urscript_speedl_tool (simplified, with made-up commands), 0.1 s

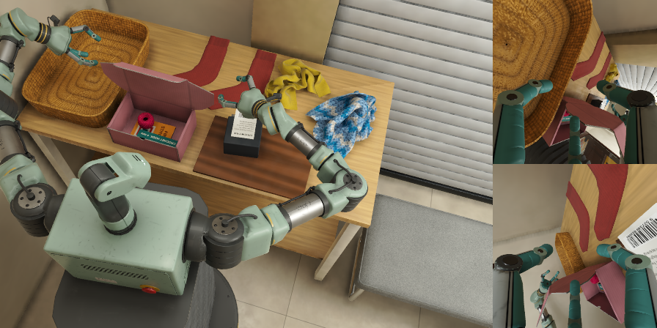R 4 1136 894, -49 46 74, -32 69 -65, 76, tips 0 -46 147, 40 23 147, -40 23 147. L -475 1122 1044, 69 69 23, 42 -63 65, 77, tips 0 46 147, 41 -23 146, -40 -23 146. Base. Camera 2128, 3 87 49, 100 -4 0

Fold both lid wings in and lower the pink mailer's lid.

right: speedl(in_tool([0.000, 0.000, 0.000, 0.00, 0.00, 0.00]), a=5)
right: rq_move(117)
right: set_thumb([0.000, 0.000, 0.000])
right: set_index([0.000, 0.000, 0.000])
right: set_middle([0.000, 0.000, 0.000])
left: speedl(in_tool([0.000, 0.000, 0.000, 0.00, 0.00, 0.00]), a=5)
left: rq_move(118)
left: set_thumb([0.000, 0.000, 0.000])
left: set_index([0.000, 0.000, 0.000])
left: set_middle([0.000, 0.000, 0.000])
set_base([0.000, 0.000, 0.00])
